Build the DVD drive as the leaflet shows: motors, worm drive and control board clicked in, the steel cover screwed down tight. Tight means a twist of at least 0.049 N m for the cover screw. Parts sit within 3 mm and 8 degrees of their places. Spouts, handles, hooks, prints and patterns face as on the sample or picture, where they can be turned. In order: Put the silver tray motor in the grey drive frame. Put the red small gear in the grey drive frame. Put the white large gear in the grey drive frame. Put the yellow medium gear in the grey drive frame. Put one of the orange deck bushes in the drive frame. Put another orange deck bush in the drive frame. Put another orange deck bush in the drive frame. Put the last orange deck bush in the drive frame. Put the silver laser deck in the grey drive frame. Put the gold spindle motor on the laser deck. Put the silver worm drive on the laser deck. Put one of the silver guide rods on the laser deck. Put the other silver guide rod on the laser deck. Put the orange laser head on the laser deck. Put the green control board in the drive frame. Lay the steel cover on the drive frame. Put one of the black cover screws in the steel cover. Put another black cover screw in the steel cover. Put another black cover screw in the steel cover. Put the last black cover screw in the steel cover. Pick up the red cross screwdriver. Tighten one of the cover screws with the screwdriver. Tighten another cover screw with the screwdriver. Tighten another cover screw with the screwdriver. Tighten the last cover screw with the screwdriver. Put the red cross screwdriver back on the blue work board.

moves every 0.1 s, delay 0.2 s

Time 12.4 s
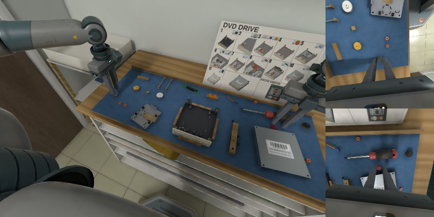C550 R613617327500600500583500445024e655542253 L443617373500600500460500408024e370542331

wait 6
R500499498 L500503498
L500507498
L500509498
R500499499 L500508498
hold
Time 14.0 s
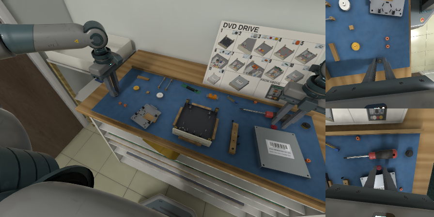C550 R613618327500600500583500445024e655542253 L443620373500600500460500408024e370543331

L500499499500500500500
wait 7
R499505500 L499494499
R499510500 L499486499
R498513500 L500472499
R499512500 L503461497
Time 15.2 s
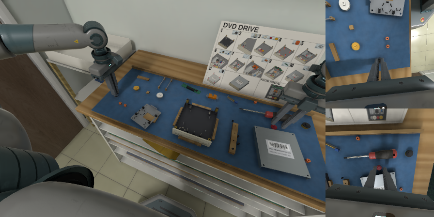C550 R613618327500600500583500445024e655542253 L443620373500600500460500408008e370543331

L515456490
R500503500500500500476 L530459479e516480513
R500501499 L544471470e526479521
L554484464e533479526
L559493460e539483530
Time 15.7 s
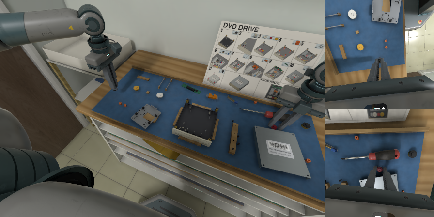C550 R613622327500600500583500445011e655544254 L446607370500600500460500408008e371539331

L561498459e543482531
L562498458
L561499458
L562499458
L561500458e563484529
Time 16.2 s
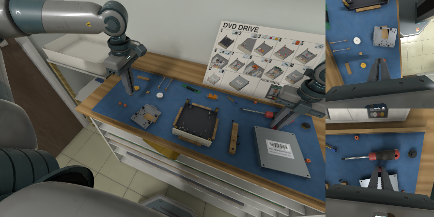C550 R613622328500600500583500445010e655544254 L469603356499600501460500408008e386531342

L562499458e567483527
L561499458e571484524
L561499458e573486521
L561500458e577488517
L560505459e579492513
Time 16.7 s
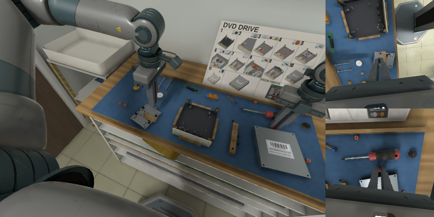C550 R612622328500600500583500445010e655544254 L493603340499600501460500408008e411524354

L557513461e576500511
L543526471e560511509
L527537481e540522509
R500500499500500500500 L512536490e521524507
L504529496e509521506
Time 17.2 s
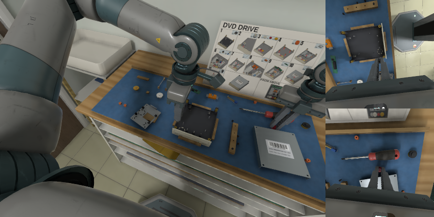C550 R612622328500600500584500445010e654544254 L515606326499600500460500408008e441521359

L501517498e502513504
Le500506502
hold
L499500499
hold
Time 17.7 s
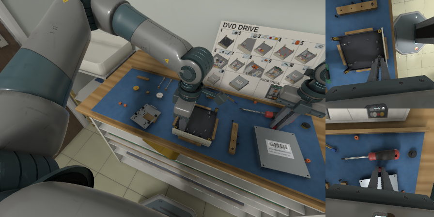C550 R612622327500600500584500445010e654544254 L519617323500600500460500408008e447528361

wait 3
L499499500
hold
hold
L498504500
L498508500
L498512500
L499512499
L499514499
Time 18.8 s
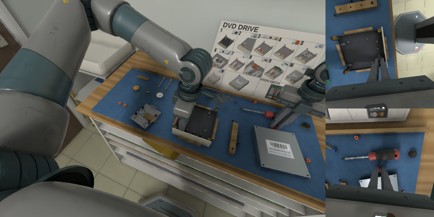C550 R612622327500600500584500445010e654544254 L518618324500600500460500408008e447528361

L499517499
L499517500
L499515500499500500500
L499511500
L499507500
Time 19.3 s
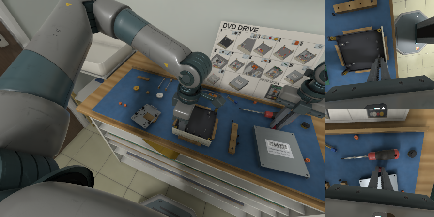C550 R613622328500600500583500445010e655545255 L519620324500600501460501408008e447530362

L499503500
L499501500
L499500500
hold
hold
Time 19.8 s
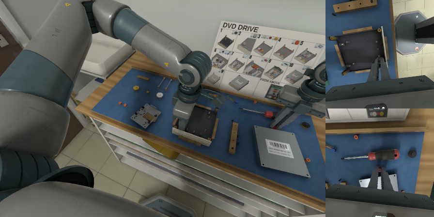C550 R613622328500600500584500445010e655544255 L519619324500600500460500408008e447530362

hold
L499500500500500500510
L499500500500500500507
hold
hold
R499497500
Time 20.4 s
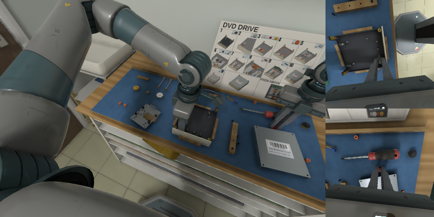C550 R612622327500600500584500445010e654544254 L518619324500600500460500408015e446530362

R499492500
R499481500 L499496499
R499466500e499483499 L499490499
R490458499500504500500e497478502 L497480503
R473456497500512500500e493475509 L494470511
R454465495500521500500e488478519 L487469524
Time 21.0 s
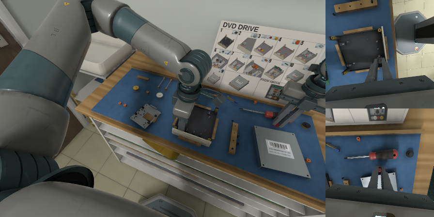C550 R612616327500600500583500445010e654542254 L518618323500600500460499408015e446530361

R440478493500528500500e484484527 L480476539
R431490492500532500500e480486533 L474485551500500500509
R427496492500534500500 L471493558
R427498492500535500500 L470497560e455506494
R427499491500536501500 L470499561501499500500
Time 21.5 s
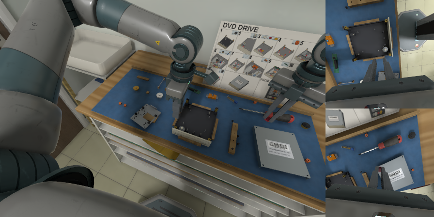C550 R593606326500600501563500422010e650534260 L513609336500600500460499408024e435525360

R427499491500536501500 L470500561
R427499491500536501500 L471501561
R427499491500536501500e457487545 L473508556
R427500492500535501500 L477518548
R427500492500535501500 L482525534
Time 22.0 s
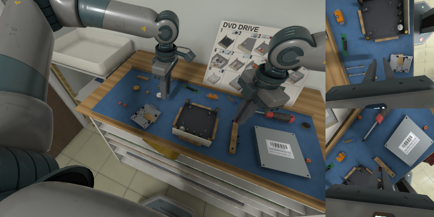C550 R568605323501600500524500403010e638529277 L502608358500600499461499408024e419528357

R428501491500535501500 L490525519
R434507491500532501500 L496519508
R445515492500527501500 L499511502
R461522494500520501500e467507524
R478523496
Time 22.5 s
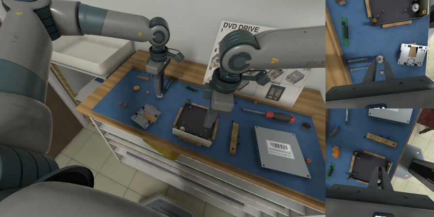C550 R537607319501600500473500404010e619524293 L496617371500600500461500408024e414534357

R491518498
L501499498
hold
hold
hold
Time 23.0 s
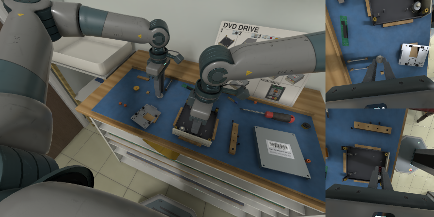C550 R530614318500600499460499408010e610527300 L496618371500600500461500408024e414535357

hold
hold
hold
L501499498
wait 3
L501499499
R500501498 L501501499
R501502498 L501503498
R501503498 L500505498
R501503498 L500506498
R501504498 L500505499
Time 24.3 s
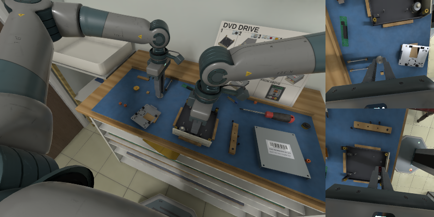C550 R530614318500600500461500408010e610527300 L496619371500600500461500408024e414535357

R500505498 L500503499
R500506499 L500501499500500500476
R500506499
R500505499
hold
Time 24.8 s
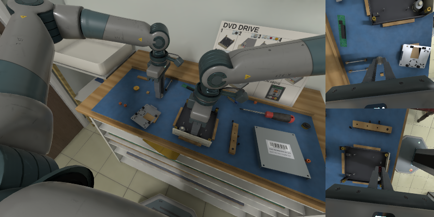C550 R530616318500600500461500408010e610529300 L496621371500600500461500408015e414536357

R501501499501500500510
R501500499501500500508
hold
hold
hold
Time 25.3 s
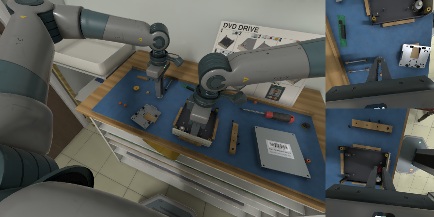C550 R530618318500600500461500408018e610530301 L496621371500600500461500408011e414536357

hold
R500492498
R501484499500501500500
R508473503500505500500
R517467508500510500500
R533471516500519500500
R547481523500527500506 L501499499
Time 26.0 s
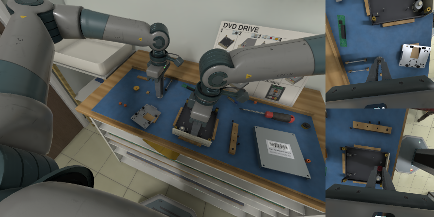C550 R530614319500600500459500409018e611527300 L496621371500600500461500408011e414536357

R558490528500533500500 L501494499
R562496530500536500500e534499473 L501486498
R563498531500537500500 L502472496
R563499531500537499500 L504461490e503478497
R563499531500537499500 L513462474
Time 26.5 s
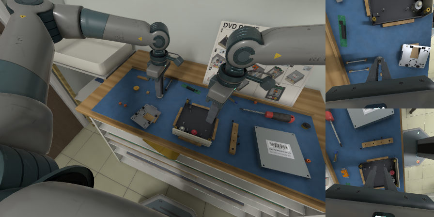C550 R547607327500600500431500428024e622524290 L496620371500600500461500408011e414536357

R564499531500537499500 L523469458
R564499531500537499500 L531482443
R564500531501537499500 L535491436
R564500532501536499500 L536496433e544488507
R563500532501536499500 L536498432e549488506
